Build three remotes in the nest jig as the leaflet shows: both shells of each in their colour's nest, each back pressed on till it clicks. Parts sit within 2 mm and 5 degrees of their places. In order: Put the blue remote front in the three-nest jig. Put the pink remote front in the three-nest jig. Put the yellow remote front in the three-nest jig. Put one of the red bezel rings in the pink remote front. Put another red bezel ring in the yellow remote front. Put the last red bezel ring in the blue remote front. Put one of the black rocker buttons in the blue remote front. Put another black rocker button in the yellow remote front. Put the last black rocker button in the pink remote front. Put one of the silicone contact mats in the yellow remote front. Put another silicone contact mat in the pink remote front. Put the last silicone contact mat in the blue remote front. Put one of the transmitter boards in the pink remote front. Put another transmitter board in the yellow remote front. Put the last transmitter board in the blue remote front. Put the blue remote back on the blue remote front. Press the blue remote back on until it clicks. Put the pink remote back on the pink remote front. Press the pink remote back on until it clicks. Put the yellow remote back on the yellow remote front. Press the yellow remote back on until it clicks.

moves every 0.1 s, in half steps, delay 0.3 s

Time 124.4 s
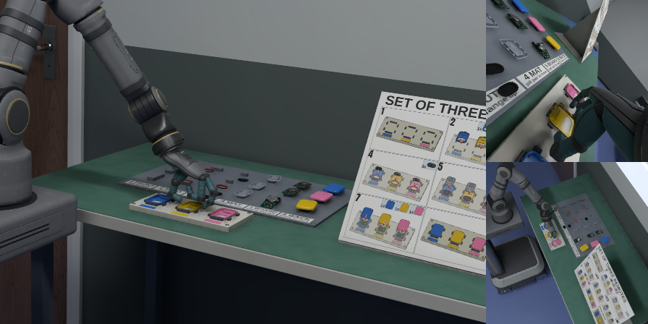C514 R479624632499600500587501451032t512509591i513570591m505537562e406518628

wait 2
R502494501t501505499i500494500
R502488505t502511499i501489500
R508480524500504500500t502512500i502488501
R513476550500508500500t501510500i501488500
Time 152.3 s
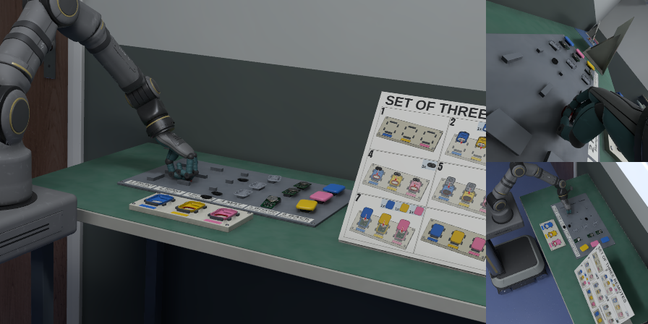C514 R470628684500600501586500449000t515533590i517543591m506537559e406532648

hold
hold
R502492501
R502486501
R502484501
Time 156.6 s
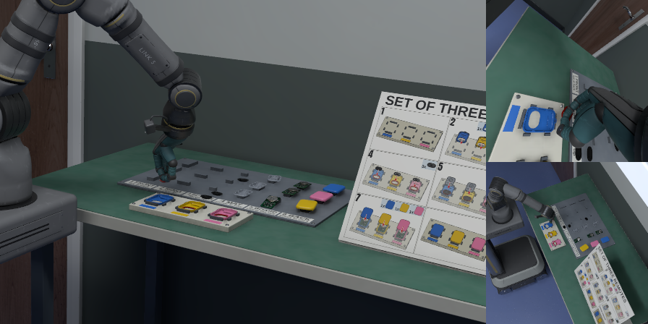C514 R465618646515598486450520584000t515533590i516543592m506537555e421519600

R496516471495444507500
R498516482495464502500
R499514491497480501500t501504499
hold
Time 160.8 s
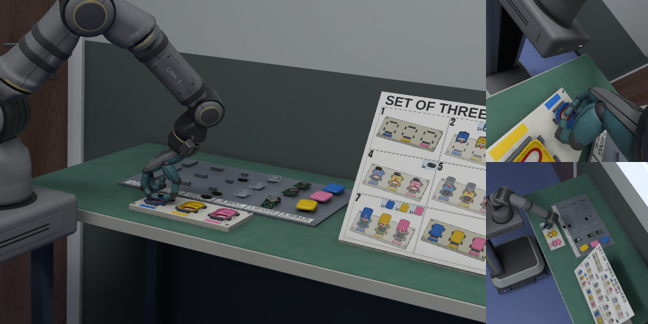C514 R464625637513599495407514535004t515527591i515551591m506537557e433527598

R500488500
R499482502
R499482502
R499486502
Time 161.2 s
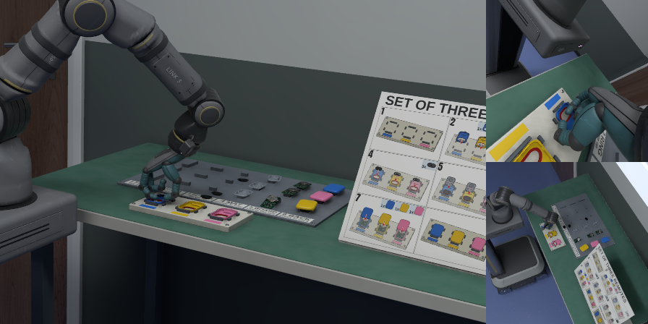C514 R464624637513599495407514535007t515526591i515553592m506537562e433527598

hold
R502496501
hold
hold
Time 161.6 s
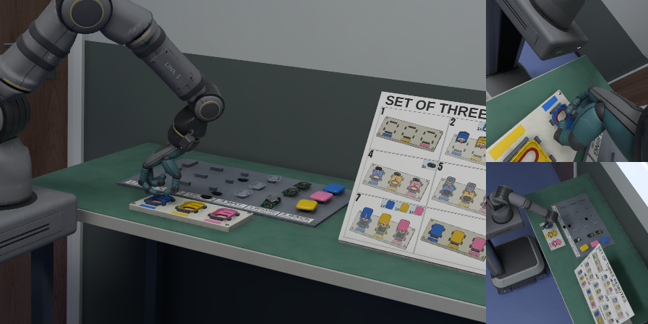C514 R464622637513599495407514535007t515526591i515553592m506537562e431526598

hold
R500496500t499498500i499502500
R502494501498502499500t499492500i499508500
R503492499t498487500i498513500
R504492500499502497500t498484503i498516503
R505492498t499485508i499517509
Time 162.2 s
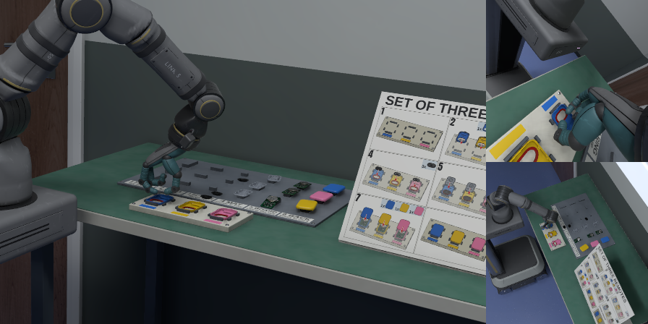C514 R464621637513599495407514535007t515525591i515554592m506537562e431526598

R506492496499504497500t500485511i500518512
R508494497t501484510i501514509
R508494495499504497500t502489506
R510494495499504497500t500495502i500502501
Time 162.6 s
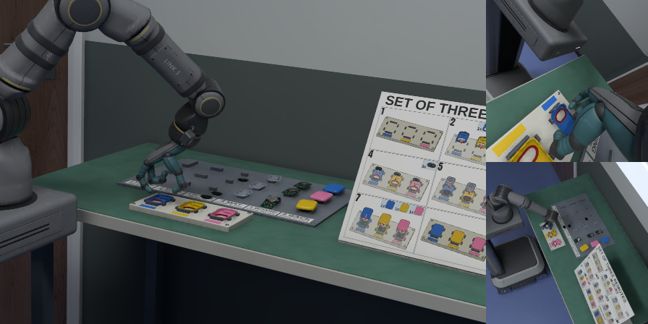C514 R464620637514599494408515536033t513509595i512572596m506537562e430525598

R511494494499504497500t499498500
R511494494499506497500
R511494494499506497500
R511494494499506497500
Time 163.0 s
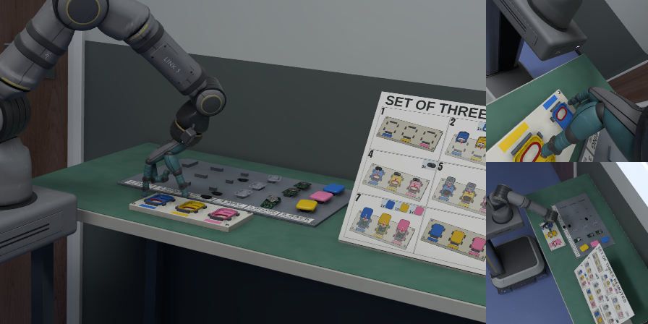C514 R466619636515599493409516538056t514493605i513586605m506537562e430524598

R513494494499504497500
R513494494499504497500
R511494494499504497500
R510494495497506497500
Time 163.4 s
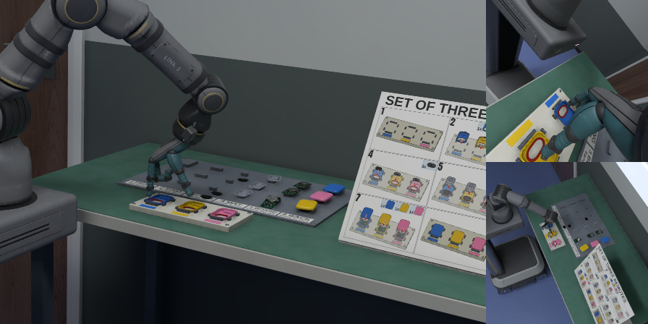C514 R467618635516598492410518540056t513492604i513584605m506537562e429524598

R508496495
R508496495499504497500
R508498495499504497500
R508498497
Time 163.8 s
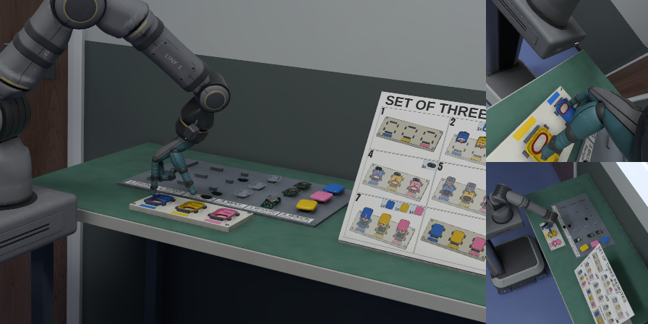C514 R469617634517598491412519542056t513492604i513584605m506537562e429524598

R507500498499504497500
R505500498
hold
R503506499
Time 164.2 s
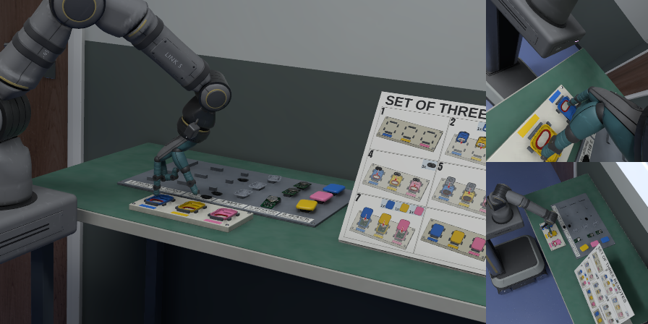C514 R471617633518598490413521544056t513492604i513584605m506537562e429524597

R502512501
R501516503
R499514502
R499512502
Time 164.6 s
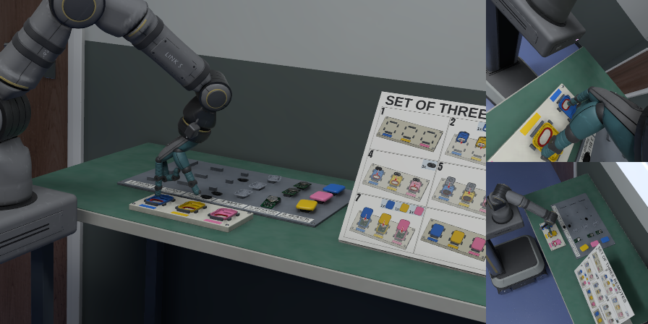C514 R471617632519598490413522545056t513492604i513584605m506537562e429524597

R500508500
R505506498
R508502497
R510500495
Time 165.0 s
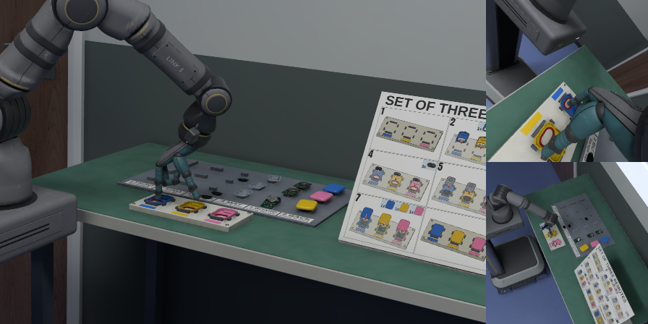C514 R471619632519598490413522545056t513492604i513584605m506537562e430525597

R510500495
R508500495
R505500498
R499498502
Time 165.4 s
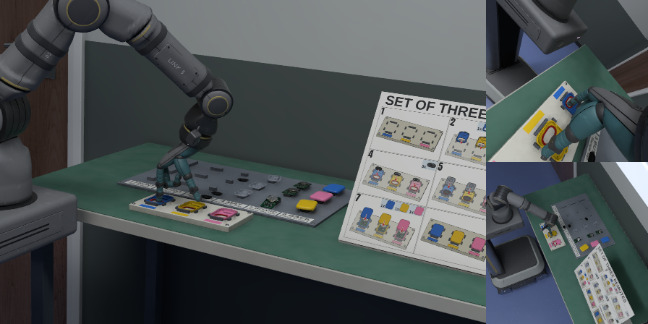C514 R472620632519598490413522545056t513492604i513584605m506537562e431525597

R493494506
R485482516
R479472522
R482476519
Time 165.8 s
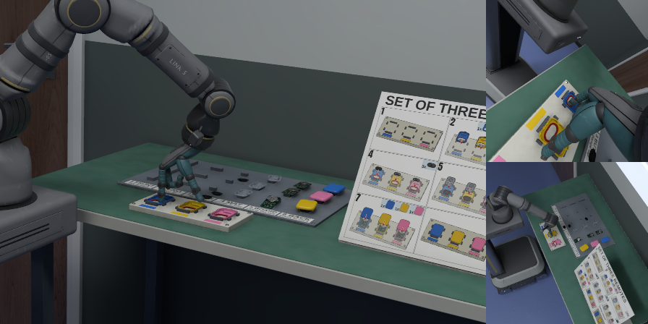C514 R473620631519598490413522545056t513492604i513585605m506537562e431526597

R489484513
hold
hold
hold
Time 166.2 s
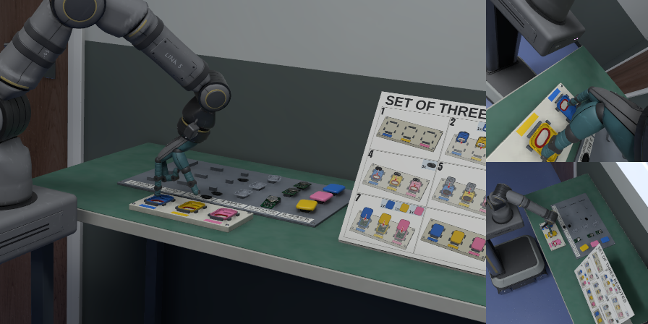C514 R470617634519598490414522545056t513492604i513584605m506537562e428523598

hold
R506500507502504501500t500505500i500496499
R514500518504512501500t500508498i500490492
R531500546508532501500t500511493i500489490
R548502575512550502500t500510491i500490487
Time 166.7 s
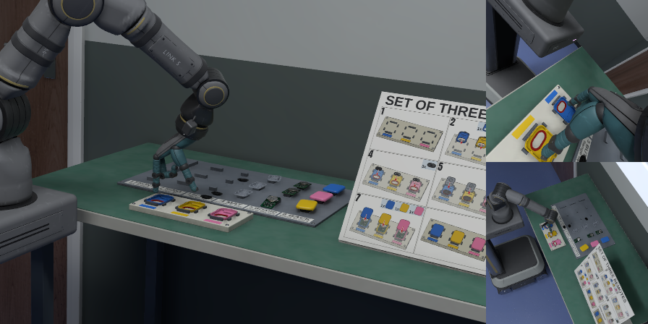C514 R470616634519598490414522545056t513492604i513584605m506537562e428523598

R564502600516568504500t499506493i500491492
R575502617518578505500i501490496
R580502626518586505500i501492499
R583502629517588507500t501498490
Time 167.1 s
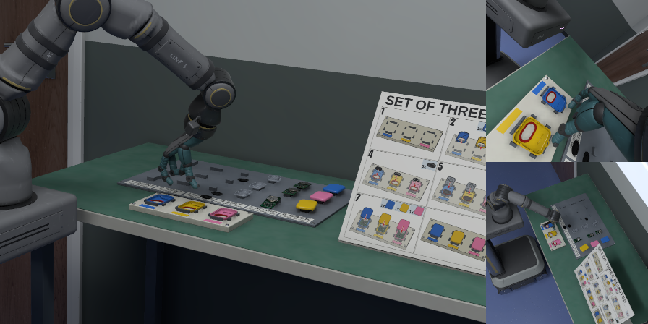C514 R474616640517598490420519557032t508510603i513571596m506537562e431525599

R583504629517590507500t501507493
R583508629514590508500t501510495i500499500
R583514629514590508500t501509497
R580520626512588507500t500500499i501497499
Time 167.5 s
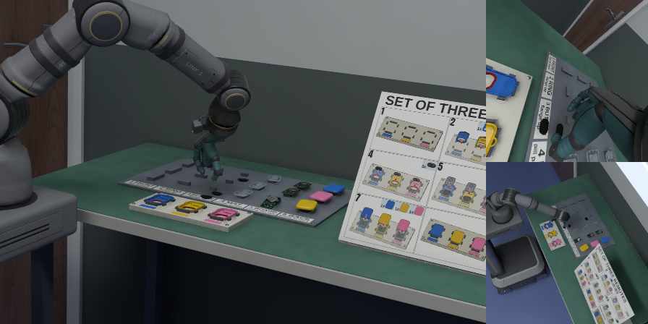C514 R487617662509599493458510590028t513508594i514560592m506537562e438531603

R569524609510576506500t500504499i502491497m500500498
R554524588507562505500t500501500i500501500m500500501
R536522557506540502500t500503500i499503501m500500501
R520516531
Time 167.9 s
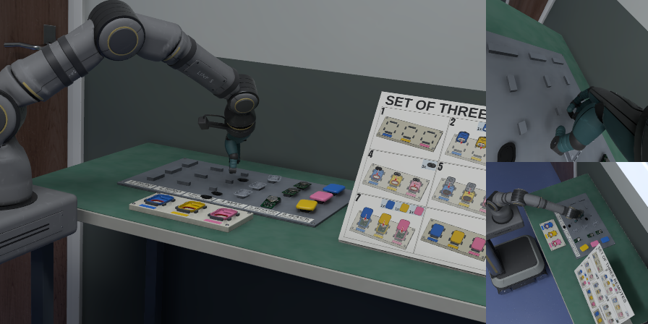C514 R500619682502600497505503600019t514516591i514558591m506537562e443538613

R508510514503510499500
hold
R502502501500502500500
hold
